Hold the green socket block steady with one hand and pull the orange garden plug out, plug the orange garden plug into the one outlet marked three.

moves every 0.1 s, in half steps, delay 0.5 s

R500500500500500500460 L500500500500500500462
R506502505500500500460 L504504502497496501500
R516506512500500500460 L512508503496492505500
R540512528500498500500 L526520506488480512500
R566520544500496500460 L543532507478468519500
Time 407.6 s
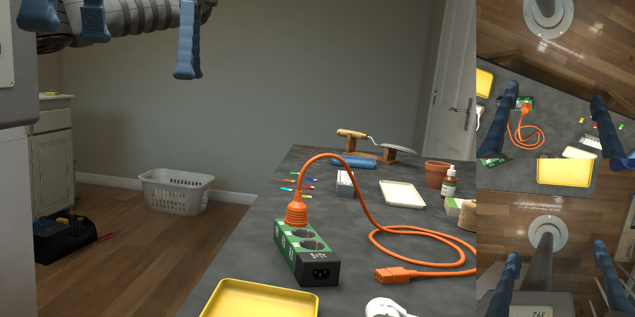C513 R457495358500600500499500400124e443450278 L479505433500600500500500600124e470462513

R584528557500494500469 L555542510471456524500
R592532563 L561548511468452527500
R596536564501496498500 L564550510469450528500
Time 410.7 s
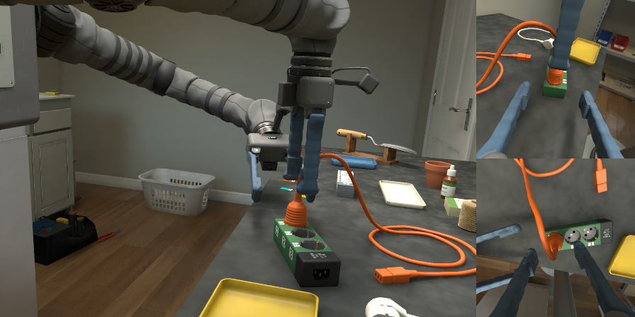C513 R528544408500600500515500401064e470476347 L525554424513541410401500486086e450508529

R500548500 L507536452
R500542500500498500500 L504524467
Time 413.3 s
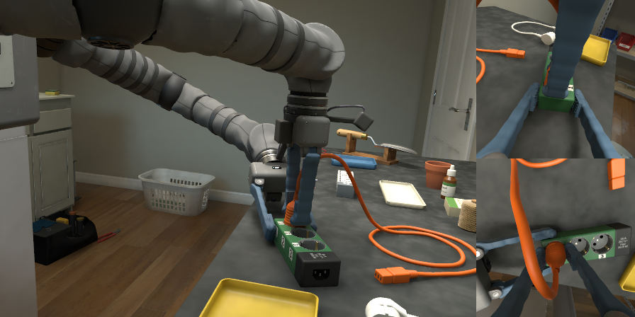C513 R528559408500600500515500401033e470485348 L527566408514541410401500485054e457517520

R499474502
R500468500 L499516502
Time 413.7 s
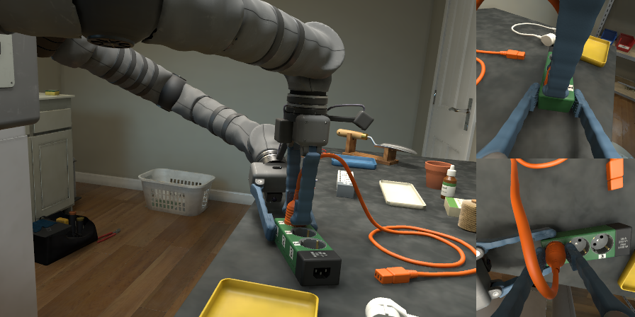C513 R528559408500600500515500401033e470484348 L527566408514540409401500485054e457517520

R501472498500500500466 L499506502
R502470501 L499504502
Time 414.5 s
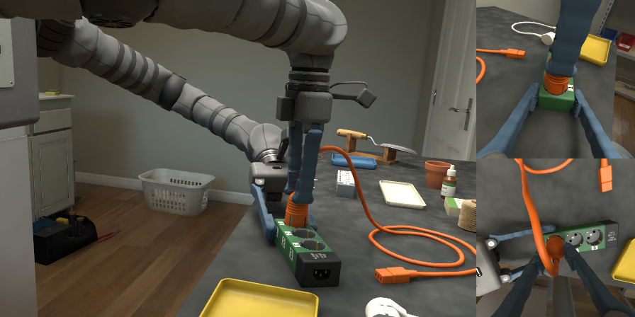C513 R528549408500600500515500401028e471480347 L527566408514541410401500485054e457517520

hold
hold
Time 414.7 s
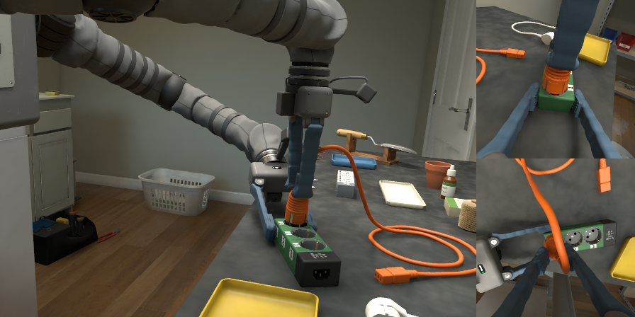C513 R528548408500600500515500401023e470478347 L527566408514541410401500485054e457517520

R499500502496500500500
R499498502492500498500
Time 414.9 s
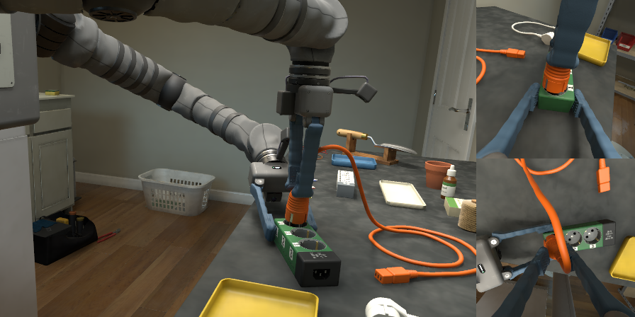C513 R528548408500600500515500401022e470478347 L527566408514541410401500485054e457517520

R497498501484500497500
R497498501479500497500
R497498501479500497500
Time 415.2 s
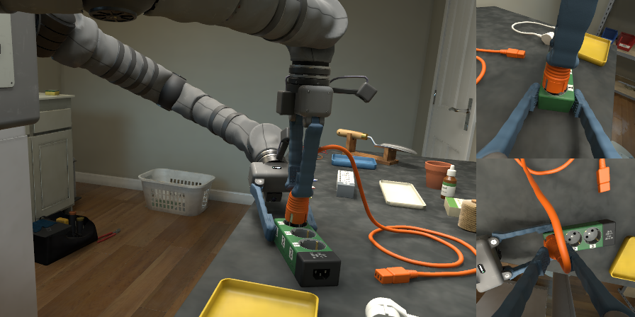C513 R528548408500600500515500401022e470478348 L527566408514541410401500485054e457517520

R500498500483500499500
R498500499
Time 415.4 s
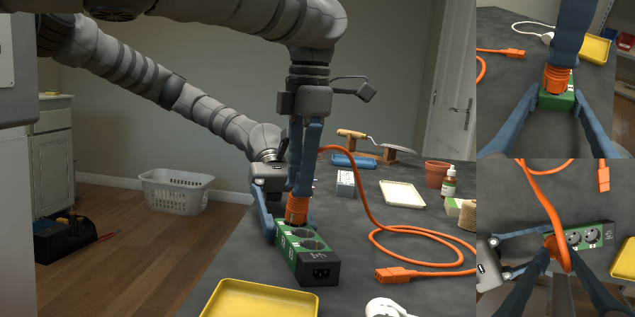C513 R528548408500600498515498401022e470478349 L527566408514541410401500485054e457517520

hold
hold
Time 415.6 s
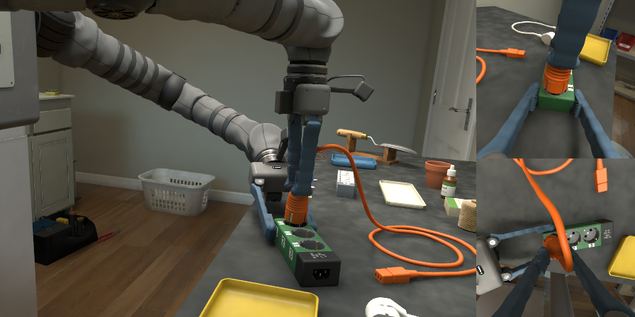C513 R527548408501600492515492401021e470477352 L527566408514541410401500485054e457517520

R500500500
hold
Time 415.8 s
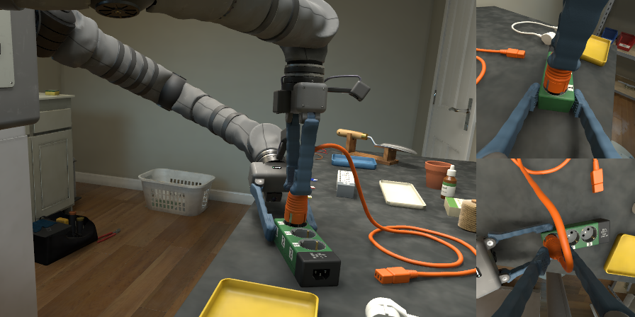C513 R527547408502599488515488402021e469476355 L527566408514541410401500485054e457517520

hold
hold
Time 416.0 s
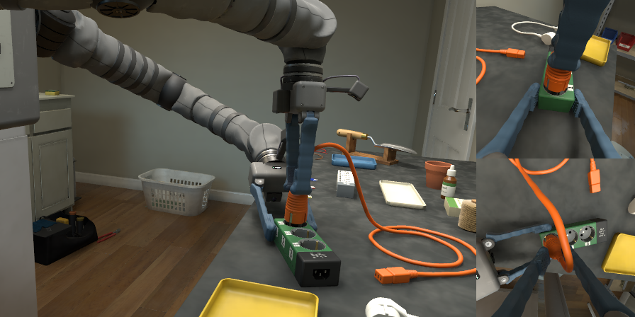C513 R527547408502599485515485402021e468476358 L527566408514541410401500485054e457517520

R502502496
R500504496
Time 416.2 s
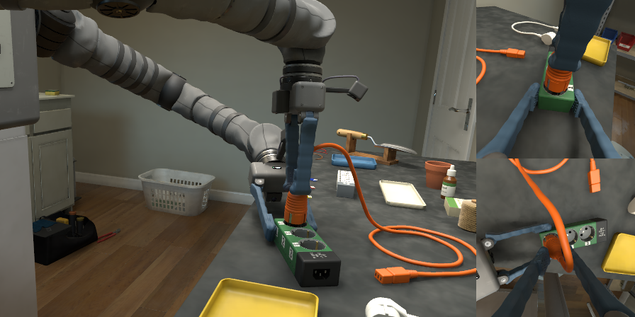C513 R527548408502599485515485402021e468476358 L527566408514541410401500485054e457517520

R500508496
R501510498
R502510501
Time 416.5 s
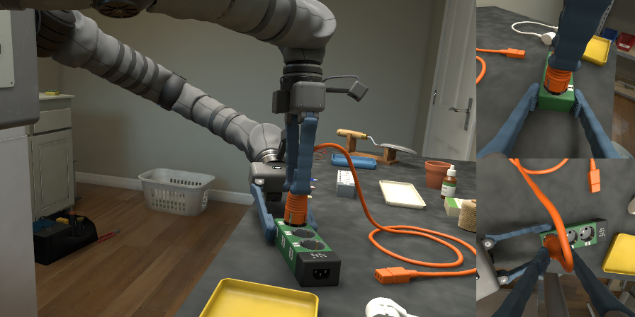C513 R527548408502599485515485402021e468476358 L527566408514541410401500485054e457517520

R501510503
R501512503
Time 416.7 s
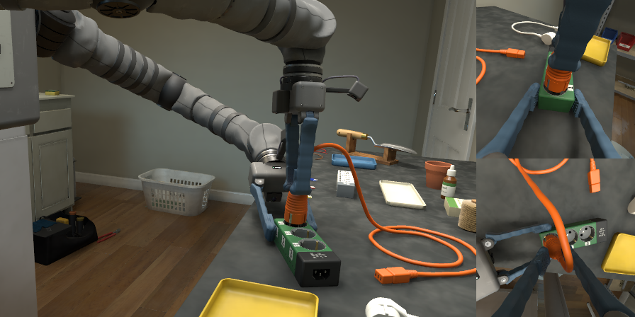C513 R527548408502599485515485402021e468476357 L527566408514541410401500485054e457517520

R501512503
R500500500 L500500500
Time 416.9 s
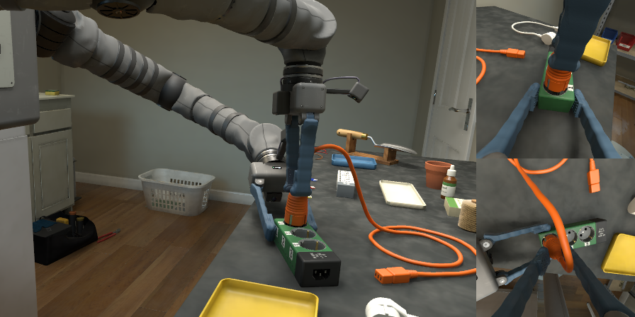C513 R527548407502599485515485402021e469476357 L527566408514541410401500485054e457517520

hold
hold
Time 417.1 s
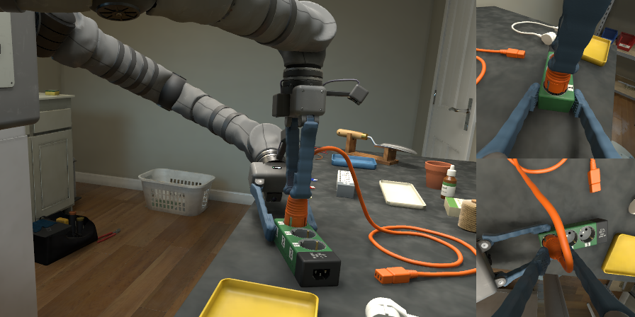C513 R527549407502599485515485402021e468477357 L527566408514541410401500485054e457517520

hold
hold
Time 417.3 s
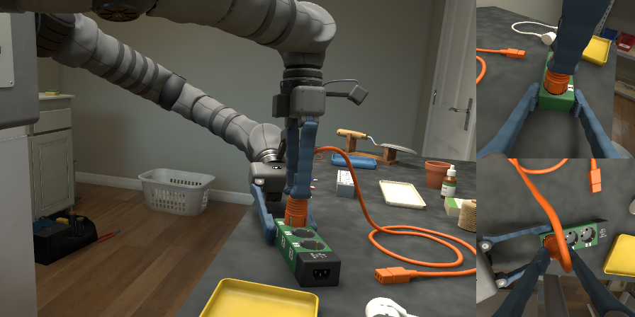C513 R527549408502599485515485402021e468477358 L527566408514541410401500485054e457517520

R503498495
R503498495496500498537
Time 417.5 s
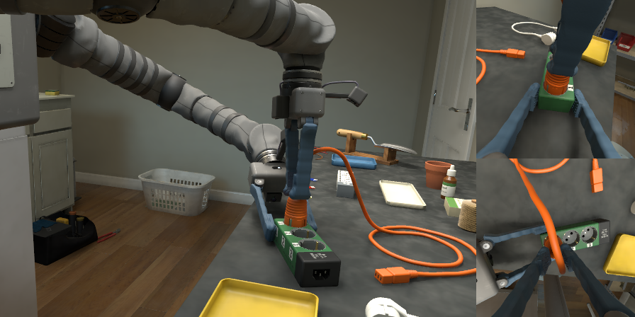C513 R527550409502599485515485402015e468477358 L527566408514540410401500485054e457517520

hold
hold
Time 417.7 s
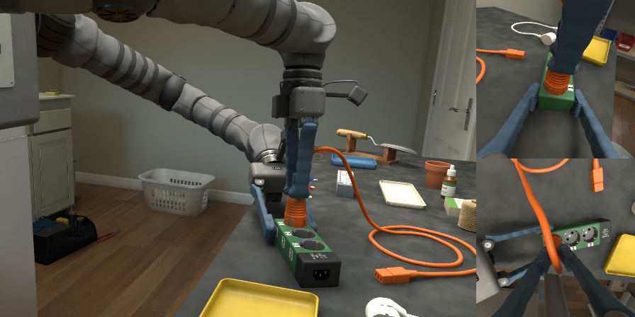C513 R527549408501599486515486402013e469477357 L527566408514540410401500485054e457517520

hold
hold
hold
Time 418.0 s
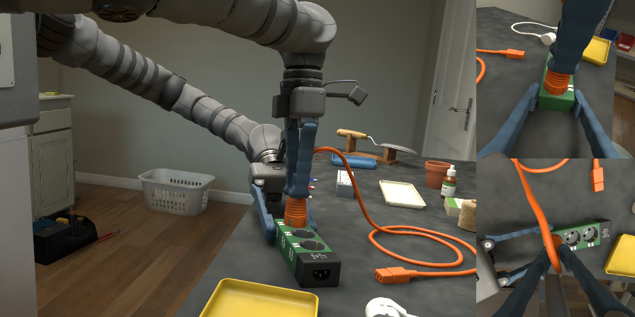C513 R527549408501599487515486402013e469477357 L527566408514540410401500485054e457517520

R500500500500500500500
R501506498504500500500
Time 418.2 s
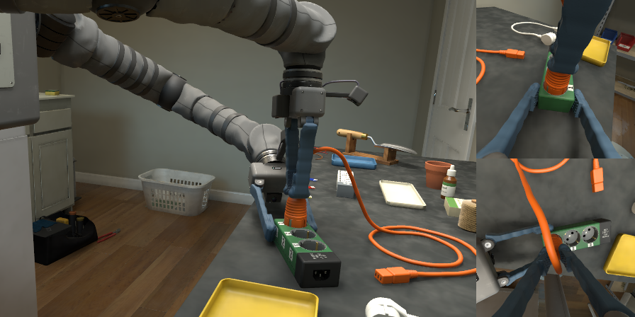C513 R527549408502599486515486402020e469477357 L527566408514540410401500485054e457517520

R502514496508500502500
R503528495514500502500
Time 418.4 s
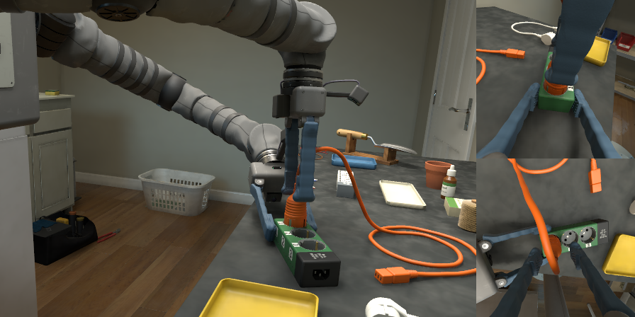C513 R527549408502599485515485402050e469477357 L527566408514540410401500485054e457517520

R502538496519500502500
R500536500520500500500
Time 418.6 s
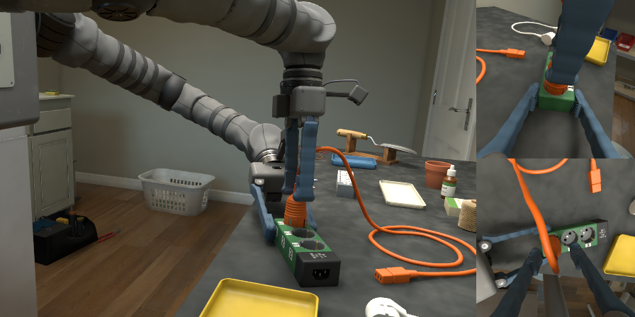C513 R527549408502599485515485402050e469477357 L527566408514541410401500485054e457517520

R500528500515500500500
R499516502
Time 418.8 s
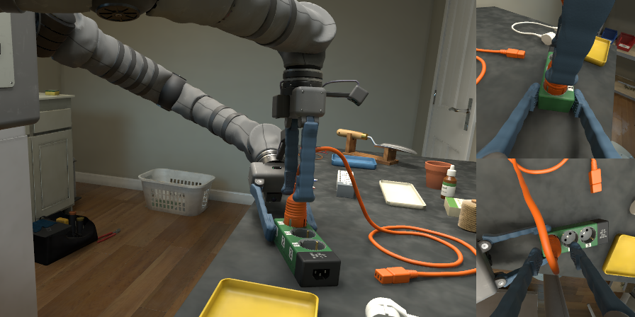C513 R527550407502599486515486402050e469477357 L527566408514541410401500485054e457517520

R500508500
hold
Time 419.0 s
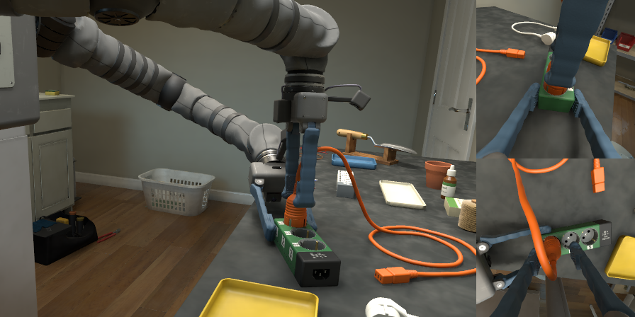C513 R528553407501600492515491402050e470480352 L527566408514541410401500485054e457517520

hold
R500502504504500502500
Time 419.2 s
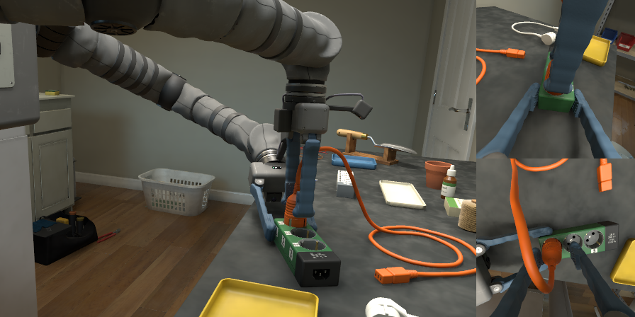C513 R528555407501600496515496401050e470481350 L527566408514541410401500485054e457517520

R499504511504500502460
R500504509504500502460
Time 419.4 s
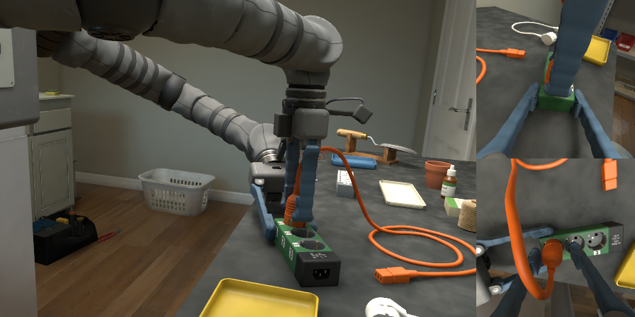C513 R528557407501600498516498401050e470483348 L527566408514541410401500485054e457517520

R499504506502498501460
R499502502
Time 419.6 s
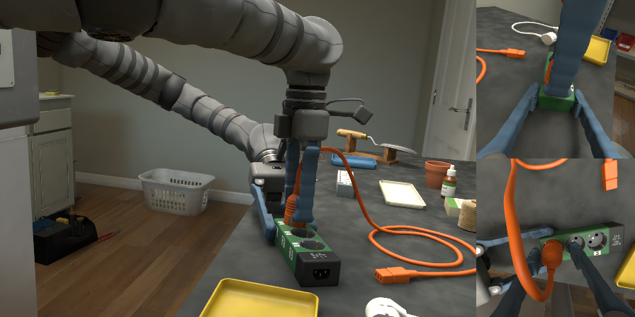C513 R528557407501600498516498401050e471483347 L527566408514541410401500485054e457517520

R499500502501500498460
hold
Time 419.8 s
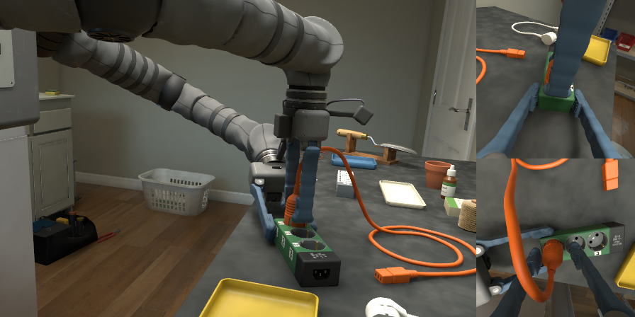C513 R528557407500600499516499401050e471483347 L527566408514541410401500485054e457517520

R500498500500500500500
R500492500
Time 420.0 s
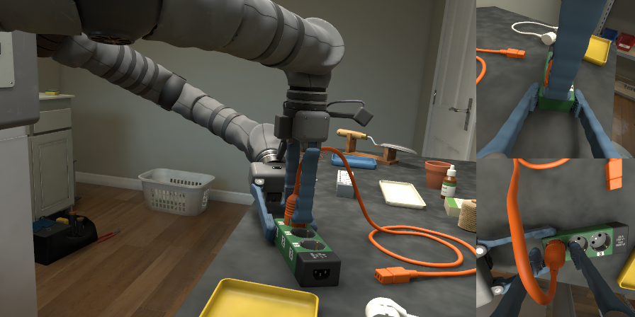C513 R528557408500600500516500401041e470484348 L527566408514541410401500485054e457517520

R500484500
R500470500
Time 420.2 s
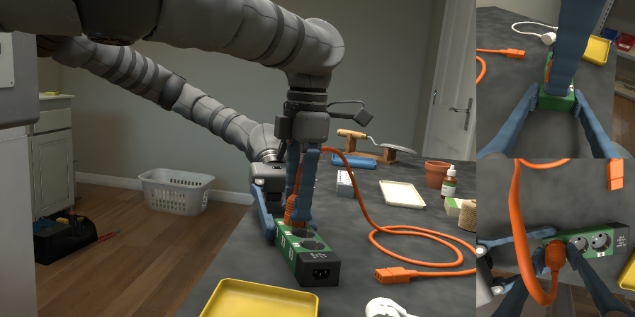C513 R528557408500600500516500401034e470484348 L527566408514541410401500485054e457517520

R500460500
R500458500
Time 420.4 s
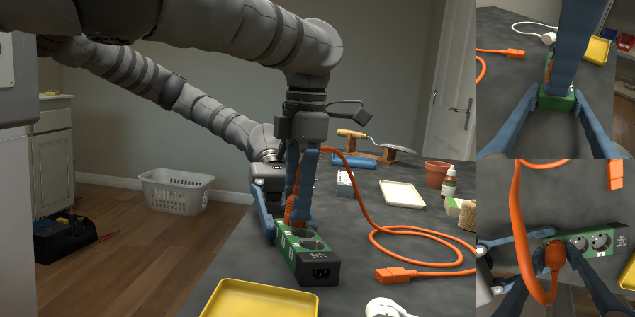C513 R528557408500600500516500401034e470484348 L527566408514541410401500485054e457517520

R500462500
R500476500
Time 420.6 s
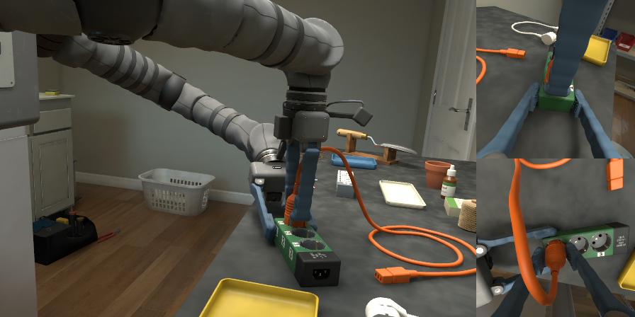C513 R528557408500600500516500401034e470484348 L527566408514541410401500485054e457517520

R500488500
R500496500
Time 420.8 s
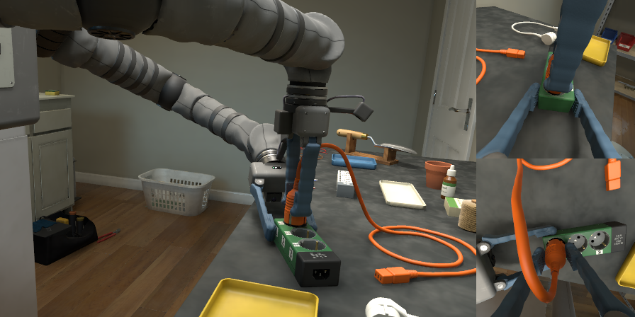C513 R527554408500600500516500401034e470482348 L527566408514541410401500485054e457517520

hold
hold
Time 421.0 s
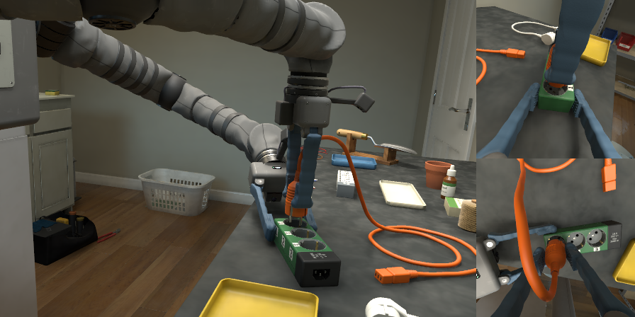C513 R527550408500600500516500401034e470479348 L527566408514541410401500485054e457517520

hold
R501500498
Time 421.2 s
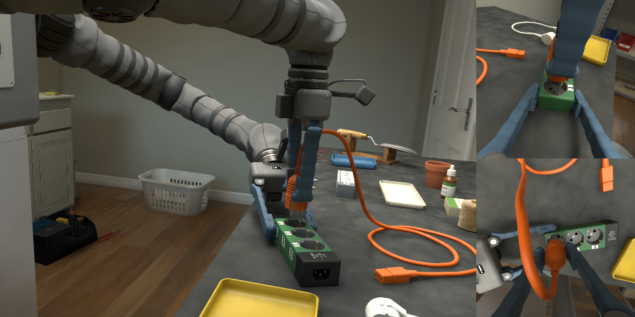C513 R527549408500600500516500401034e470478348 L527566408514541410401500485054e457517520

R502496492
R502494481
R505492460
R508492444
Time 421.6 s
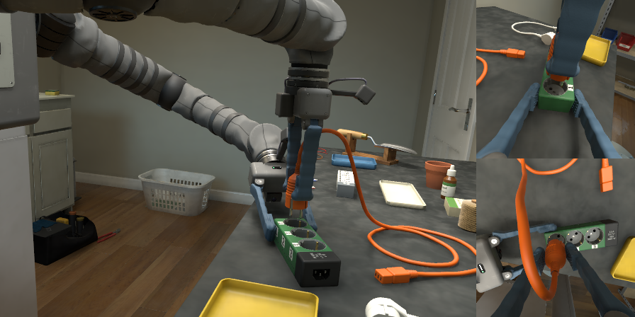C513 R527549408500600500516500401034e470478348 L527566408514541410401500485054e457517520

R511496430
R510500427
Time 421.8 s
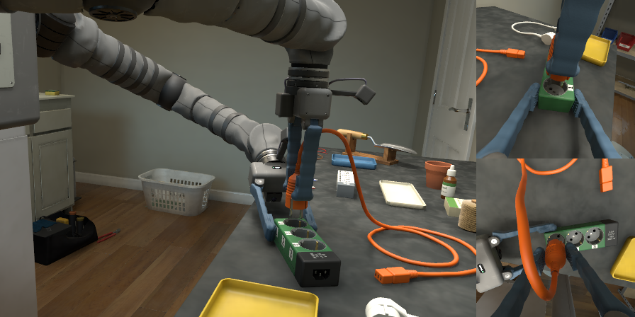C513 R528549408500600500516500401034e470478347 L527566408514541410401500485054e457517520

R509504429
R509508438
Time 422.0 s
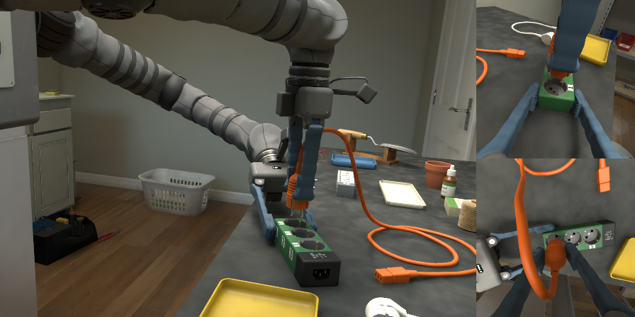C513 R528548407500600500516500401034e471478347 L527566408514541410401500485054e457517520

R506510454e498512462
R505510471
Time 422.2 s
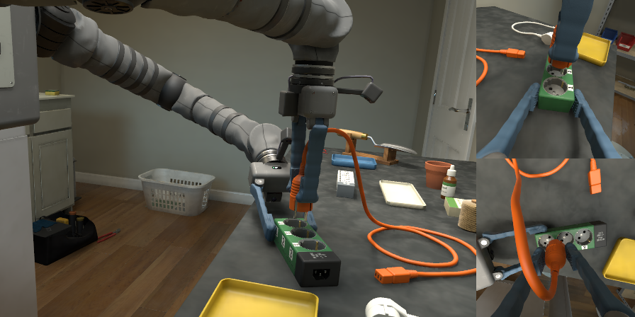C513 R529547402500600500516500401034e471477343 L527566408514541410401500485054e457517520

R502508486
hold
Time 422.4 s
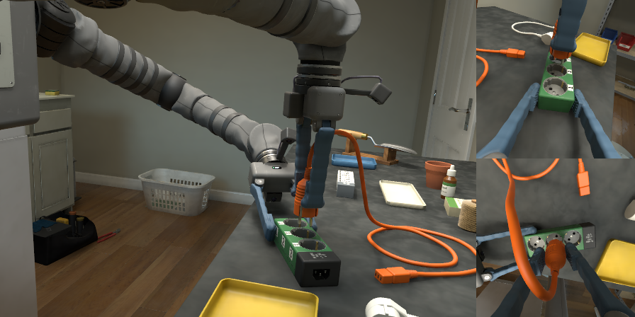C513 R530548394500600500516500401034e471477335 L527566408514541410401500485054e457517520

hold
hold
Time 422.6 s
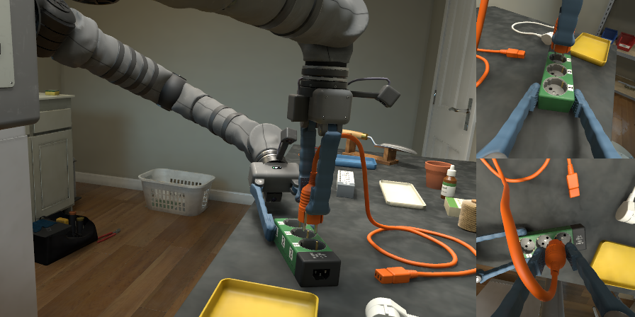C513 R530548390500600500516500401034e471477332 L527566408514541410401500485054e457517520

hold
R500508500
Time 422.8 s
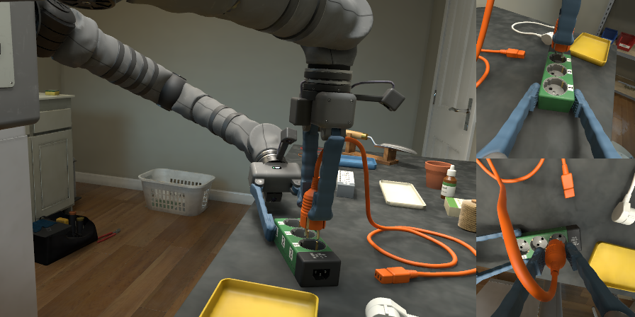C513 R531549388500600500516500401034e471478330 L527566408514541410401500485054e457517520

R498518499
R498526499
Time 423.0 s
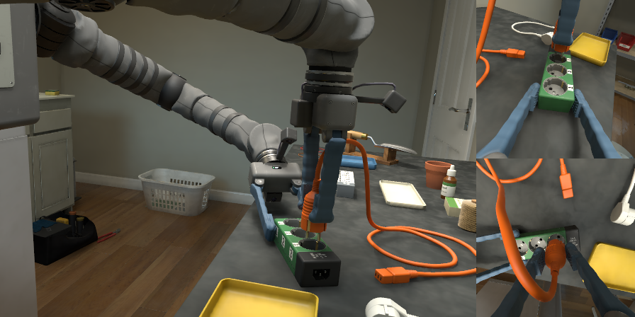C513 R531550388500600500516500401034e471478330 L527566408514541410401500485054e457517520

R500528500
R500526500
R500524500
R500520500
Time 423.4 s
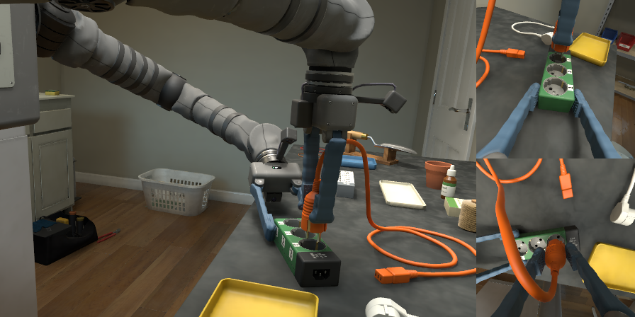C513 R531550388500600500516500401034e471478330 L527566408514541410401500485054e457517520

R500520500
R500520500
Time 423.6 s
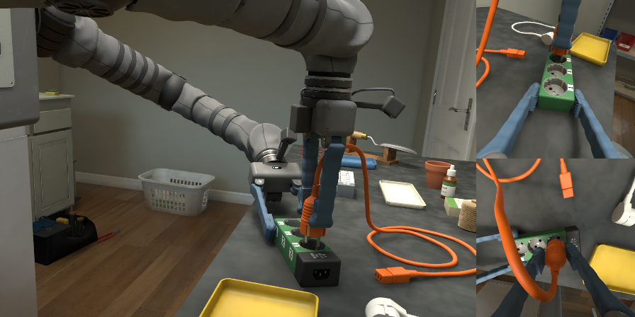C513 R531552387500600500516500401034e471480329 L527566408514541410401500485054e457517520

R500522500
R500526500
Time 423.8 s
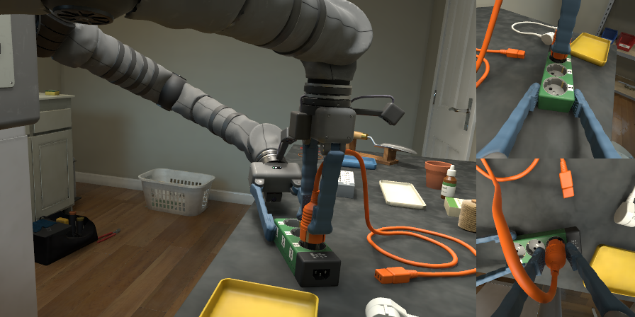C513 R531555387500600500516500401034e471482330 L527566408514541410401500485054e457517520

R500528500
R500526500
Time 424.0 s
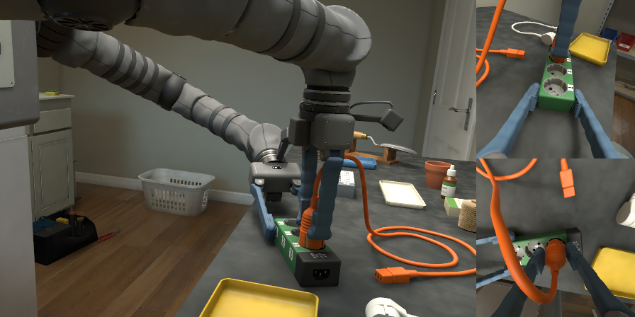C513 R531556387500600500516500401034e471483330 L527566408514541410401500485054e457517520

R500530500
R498534499
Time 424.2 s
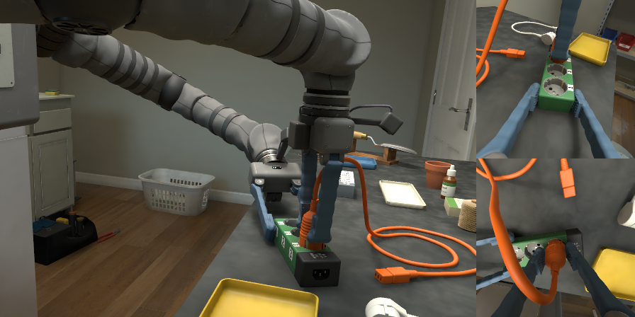C513 R531557388500600500516500401034e471483330 L527566408514541410401500485054e457517520

R498536499
hold
